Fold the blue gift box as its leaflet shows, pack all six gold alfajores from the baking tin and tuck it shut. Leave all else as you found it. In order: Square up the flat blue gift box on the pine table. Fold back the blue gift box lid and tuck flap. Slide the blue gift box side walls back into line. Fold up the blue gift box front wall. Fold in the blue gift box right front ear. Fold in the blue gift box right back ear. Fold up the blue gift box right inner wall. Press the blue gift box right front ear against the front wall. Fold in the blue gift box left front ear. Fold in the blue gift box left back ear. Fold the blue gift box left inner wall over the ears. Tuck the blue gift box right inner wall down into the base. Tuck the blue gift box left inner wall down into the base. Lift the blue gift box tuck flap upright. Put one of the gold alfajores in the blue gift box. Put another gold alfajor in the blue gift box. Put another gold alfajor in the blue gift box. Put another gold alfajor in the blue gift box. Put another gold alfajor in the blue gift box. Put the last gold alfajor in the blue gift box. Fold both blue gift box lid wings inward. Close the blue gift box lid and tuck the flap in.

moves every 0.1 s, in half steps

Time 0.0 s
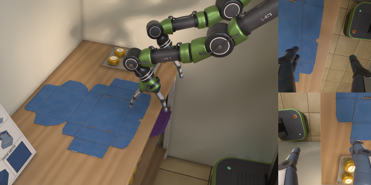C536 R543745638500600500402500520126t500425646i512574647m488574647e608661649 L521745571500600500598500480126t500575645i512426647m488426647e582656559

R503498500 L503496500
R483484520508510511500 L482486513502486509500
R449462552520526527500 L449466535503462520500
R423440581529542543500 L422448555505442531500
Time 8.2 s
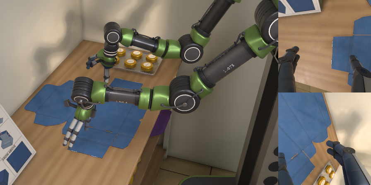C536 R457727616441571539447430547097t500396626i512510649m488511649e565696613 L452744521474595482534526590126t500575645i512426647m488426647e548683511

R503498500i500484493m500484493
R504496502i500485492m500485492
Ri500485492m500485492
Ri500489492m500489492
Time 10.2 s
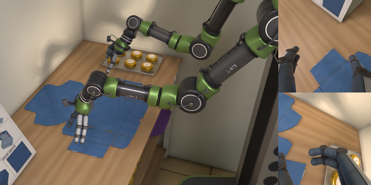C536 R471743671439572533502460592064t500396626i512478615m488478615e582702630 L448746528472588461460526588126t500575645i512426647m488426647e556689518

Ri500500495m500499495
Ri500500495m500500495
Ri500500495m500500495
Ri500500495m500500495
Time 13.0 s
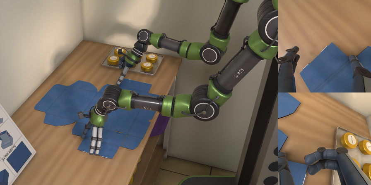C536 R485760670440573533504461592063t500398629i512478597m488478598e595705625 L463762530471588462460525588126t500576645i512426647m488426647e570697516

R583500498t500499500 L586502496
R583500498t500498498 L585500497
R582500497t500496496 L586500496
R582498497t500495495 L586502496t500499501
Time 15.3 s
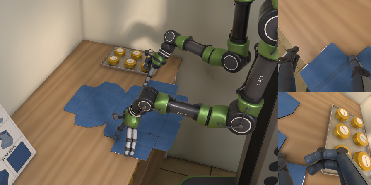C536 R517760669440573533503461592066t500395626i512478597m488478598e616705610 L494761529471588462460525588126t500575646i512426647m488426647e600706510

Rt500501501
Rt500502502
R494486505498504501500t500501501 L505490506500498497500
R481464514492508503500t500499500 L511468519504496495500
R459456525486512505500 L524458542510492490500
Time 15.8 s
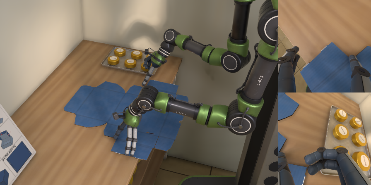C536 R516758670440573533505462592064t500397627i512478597m488478598e615705611 L495760530473589463460525588126t500575646i512426647m488426647e600706510

R441470534476520508500 L546468568518488484500t500500499
R426490537471524511500 L563488588523486481500
R420502537470528513500 L572502598527486480500
R414506531471526514500 L575506601529486479500
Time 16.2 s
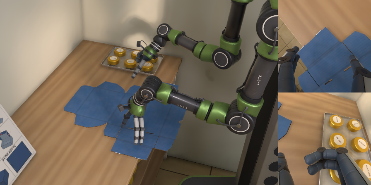C536 R504755676440574530519477595065t500396626i512478597m488478598e606706619 L504757544484595472455519587126t500575645i512426647m488426647e601706511

R409508525473522515500 L575506601531486477500
R400512519475516513500 L574508600532486479500
R390516512478508514500 L571510597530488480500
R382518508480504513500 L564518587527490485500
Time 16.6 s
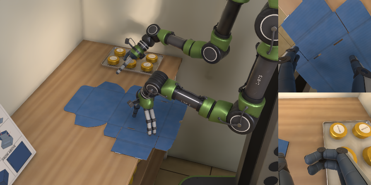C536 R487757680438574525531493595065t500396626i512478597m488478598e594705628 L517758561497599488450509586126t500575645i512426647m488426647e602706511

R380520502481500511500 L553528568521494492500
R380522489482496506500 L538534549517496500500
R385524473481490501500 L528536531514498505500
R396522460483488497500 L519528519510500510500
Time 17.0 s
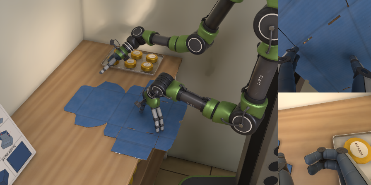C536 R466762679434574516530506595065t500396626i512478597m488478598e577699639 L524763572500600499447501585126t500575645i512426647m488426647e605706510

R415520456485486496500 L513520508508500514500
R443512463489488496500 L510512500509500518500
R471506477 L509506498509500523500
R489500488 L509506496511500524500
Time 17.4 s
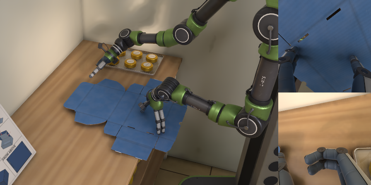C536 R454765673435576506523512597065t500396626i512478597m488478598e563691645 L525766573491600503448493585126t500575645i512424646m488424646e610706507

R498498494 L509506496510500527500i500502501m500502501
R497498485 L508506497509500523500
R489500466 L508506497506500515500i500503501m500503501
R484500447 Lt500500501
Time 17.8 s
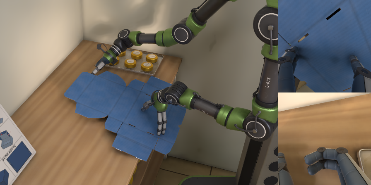C536 R453765670435576506523512597065t500396626i512478597m488478598e562691644 L526765573478597507450482585126t500575645i512425646m488425646e616706502

R481500437 Lm500503501
R484500445 L500508500498500494500i500503501
R490500463 L497508500495500484500m500503502
L496508501494500475500i500503502
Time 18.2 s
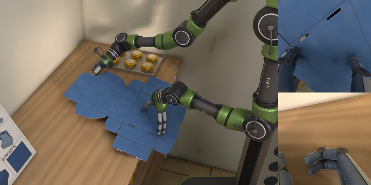C536 R450765661435576506523512597065t500396626i512478597m488478598e562692640 L526765573480598506449484585126t500576646i512425646m488425646e615706503

L496510501491500472500m500504502
Rt500501501 L496512501491500472500
Rt500502502 L497514500491500477500
R502496499t500504504 L500516500491500482500i500504501
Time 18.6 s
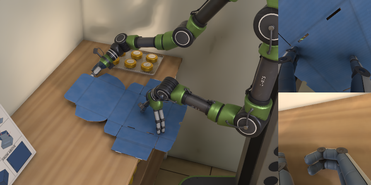C536 R450765661435576506523512597064t500397627i512478597m488478598e562692640 L525766573495600502448496585126t500575646i512425647m488425647e608706508

R503494498 L502518499492500486500
R503482498 L502520499493500490500t500499500i500505501
R506462498500500503500t500498498 L503518498495500494500i500505502
R509442498501500504500t500494494 L503518498m500505501
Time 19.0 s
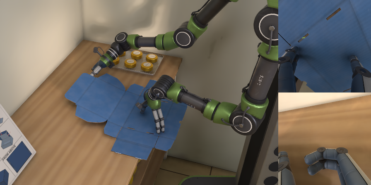C536 R450763660435576506523512597061t500400630i512478597m488478598e564693639 L525766573500600499448501585126t500576645i512426646m488425646e605706510

R513430498500500507500t500490490
R518422494500498507500t500491490
R527416490502498509500t500494493 Lt500498501m500505502
R537412485502498509500t500499500 Li500505502
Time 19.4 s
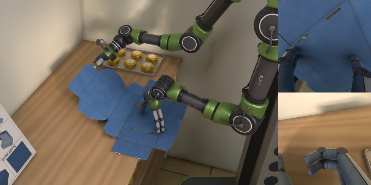C536 R453750660432573506521512597066t500395625i512478597m488478598e571697636 L525766573500600499447501585126t500576645i512425646m488426646e605706510

R547410483503500510500t500504504
R559406479502498513500t500506506 Lt500497501
R571402475503498515500t500510509 Lm500505502
R586400471503496515500t500509508 Li500506502
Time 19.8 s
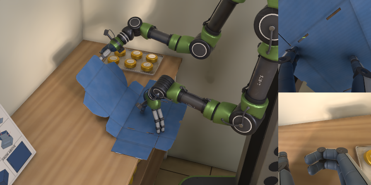C536 R462734656427568507520512597060t500401631i512478597m488478598e583702630 L525766573500600499447501585126t500576645i512425646m488426646e605706510

R595402467503494515500 L503518498495500496500
R604408463504492512500t500499499
R610418461503492510500t500489491
R610432461503490508500t500485487
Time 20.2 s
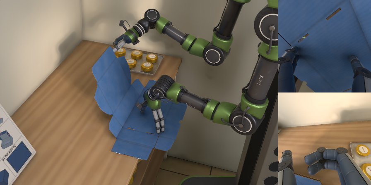C536 R479718651422562506516511598056t500405635i512478597m488478598e598705623 L525766573500600499447501585126t500576645i512426646m488426646e605706510

R606446462502488503500t500484485 Lt500497502
R598458465503488498500
R588472467502488493500 Lt500496502i500506503m500506503
R583480471503488490500
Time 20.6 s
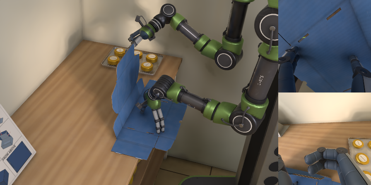C536 R497710644421562502509509599070t500391621i512478597m488478598e610706616 L525766573500600499447501585126t500576645i512426646m488426646e605706510

R579486472502486489500t500499499
R565488477502488489500t500504504 Lt500496502
Rt500509509
R515498494t500511511
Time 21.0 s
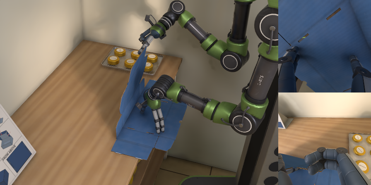C536 R508708640425566498503507600067t500394624i512478597m488478598e615706612 L525766573500600499447501585126t500576645i512426647m488426647e605706511

Rt500509508 Li500506502m500505502
R500502500t500509508 Lt500495502
hold
Rt500500501 Lm500505501
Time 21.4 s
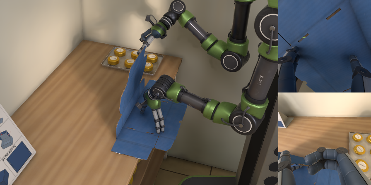C536 R509708640425566497503507600056t500405635i512478597m488478598e615706612 L525766573500600499447501585126t500575646i512426647m488426647e605706510

R494502502t500493494
R455508516499506506500t500486487 Li500506501
R408518533497512512500t500487487
R372532545497516512500t500489489
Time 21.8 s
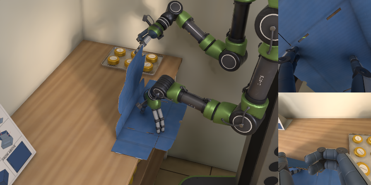C536 R502709642424564499505508600066t500395626i512478597m488478598e612706615 L525766573500600499447501585126t500576645i512426646m488426646e605706510

R355546550497516510500 L503518498i500506502
R355560550497516502500t500496496
R360574546496514498500t500504504 Lt500495502
R368590543496510491500t500511511
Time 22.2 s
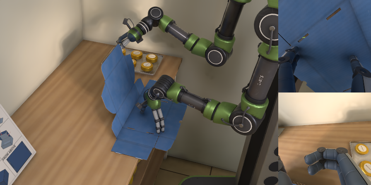C536 R478719651422563504514511598070t500391621i512478597m488478598e597705624 L525766573500600499447501585126t500576645i512427646m488426646e605706510

R375604540495508486500t500511511 Lt500494502
R390614536495506484500t500509509 Li500505503
R405618530495506484500t500507506 L504514495
R428608523497504485500t500498498 L502504489
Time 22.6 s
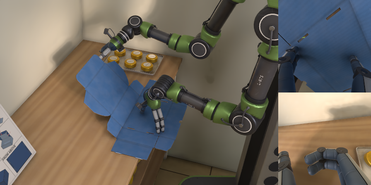C536 R459737657428569505519513597058t500403633i512478597m488478598e579701632 L525766574500600499447501585126t500575645i512426647m488426646e605706510

R447592516499502488500t500494494 L500490480
R472558509500502493500t500492493 L497474472
R490528503 L495462469m500500501
L497466475t500499500i500497498m500497499
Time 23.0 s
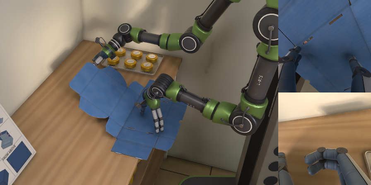C536 R451750660432573505521512597065t500396627i512478597m488478598e570697636 L524763570502600498447503585123t500570647i512431649m488430648e605706510

L499480486t500504499i500496498m500496499
Li500495498
Lt500504499m500498499
hold
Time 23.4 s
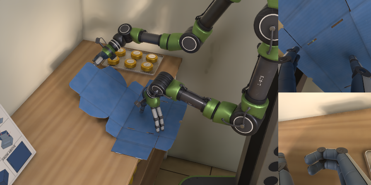C536 R452750660432573505521512597065t500396626i512478597m488478598e570697636 L524760568502600497447503585126t500574646i512426647m488427647e605706510

hold
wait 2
R502498496
hold
hold
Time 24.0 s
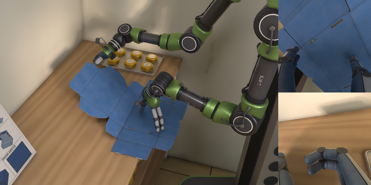C536 R452750659432573505521512597065t500396626i512478597m488478598e570697636 L523760568502600497447504585126t500575646i512426647m488426647e605706510

hold
L477498462500494500500t500497500i500503500m500504500
L450498425501486502500t500489500i500512500m500512500
L431496397503482500500m500512500
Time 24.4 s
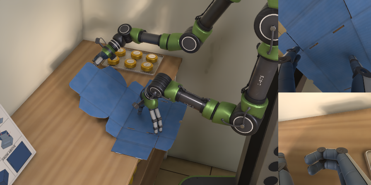C536 R452750659432573505521512597065t500396626i512478597m488478598e570697636 L520760564502600497445503583124t500571646i512430647m488431647e605706510

R502496499 L425496389501480502500t500490499i500510499m500511499
L425496389501480502500t500490499i500510499m500511499
R503498500 L426498390501480502500t500490500i500511500m500512500
L434502397501482502500t500489500i500511500m500506500
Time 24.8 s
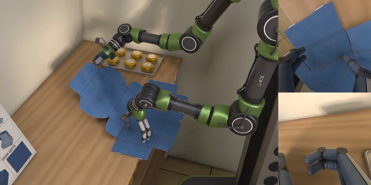C536 R452750659432573505521512597065t500396626i512478597m488478598e570697636 L507760545502600499435502576096t500558646i512444647m488446646e601706510

L444508407498484501500t500495500i500505500m500506500
L461518430498490501500t500496500i500505500m500504500
L478524454t500499500i500501500m500502500
L491526477t500493500i500506500m500506500
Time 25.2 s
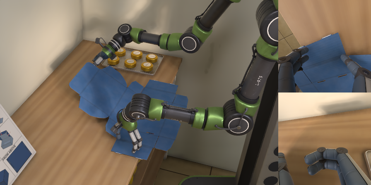C536 R452750659432573505521512597065t500396626i512478597m488478598e570697636 L499762532502600500430502572083t500552646i512451647m488451646e596705509

R503496498 L498526491t500498500i500502500m500502500
R504494499 L502526496t500493500i500506500m500506500
R509486496501500502500 L502524499t500501500i500499500m500498500
R526460491501500504500 L505524496
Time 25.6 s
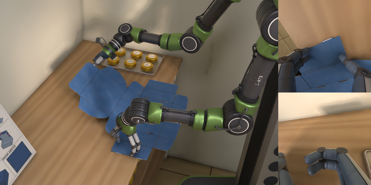C536 R452749659432573505521512597065t500396626i512478597m488478598e571697636 L498765531501600500430501572075t500547645i512454646m488455646e596705509

R543430484502498509500 Lt500503500i500498500
R556406478504498512500 Lt500504500
R568396474503498515500 Li500498501m500496501
R580394471505496516500 Lt500505500
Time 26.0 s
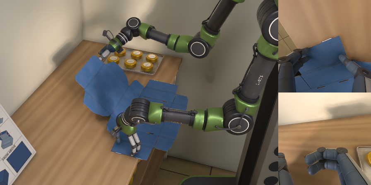C536 R461736657427568506519512597065t500396626i512478597m488478598e581702631 L498765531500600500430500572076t500547645i512453646m488454646e596705509

R591398468505494516500t500501502 Li500497501m500495501
R601406465505494514500t500503503 Lt500506501
R607414460504492512500t500504504 Lm500494501
R615426457505490506500 Lt500507501
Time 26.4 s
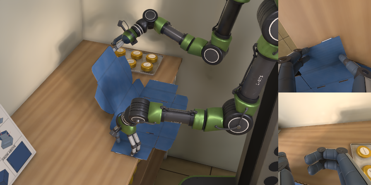C536 R477719651422562505515511598062t500399629i512478597m488478598e597705624 L498765531501600500430501572076t500547645i512453646m488454646e595705509

R620440456503486500500t500499499 Li500496501m500493501
R621454455502484493500t500494495 Lt500508500
R621468455503482488500t500491491 L505524496m500492501
R620486454505482479500t500491490 Li500495500m500491500
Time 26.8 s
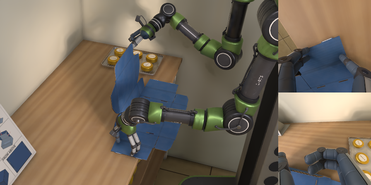C536 R498710644422563500507509599065t500396626i512478597m488478598e609706616 L498765531501600500430501571077t500548646i512453647m488454647e595705509

R618506450507484472500 Lt500507500
R609528452507486465500 Lt500507500i500495500m500491500
R597548453507490460500t500501501
R579566459510496456500t500506506 Lm500492500
